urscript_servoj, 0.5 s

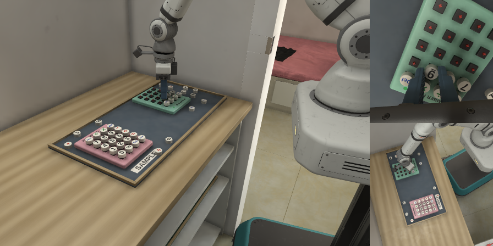R joints 12 48 101 1 32 150, 590 -102 52, -1 0 -100, 30 -95 0, 19. Torso joints 540. Base. Camera 278 765 482, 22 -83 -51, -96 -28 4
servoj([0.2095, 0.8371, 1.7650, 0.0137, 0.5528, 2.6134])
rq_move(212)
set_torso([0.540])
set_base([0.000, 0.000, 0.0000])

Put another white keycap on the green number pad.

servoj([0.2101, 0.8230, 1.7696, 0.0135, 0.5626, 2.6129])
rq_move(177)
